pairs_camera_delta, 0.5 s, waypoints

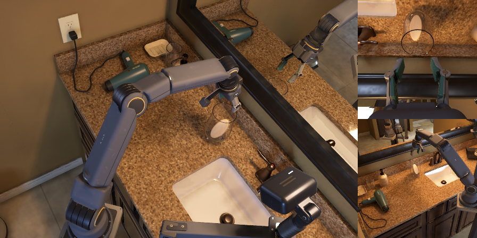R 172 -60 1109, 15 37 92, -60 -70 39, 57. Camera 1103, 12 -56 -82

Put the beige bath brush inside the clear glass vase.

position x=-31 y=+7 z=-46 rotation rx=+0.0 ry=-0.4 rz=+0.3 grip=+39
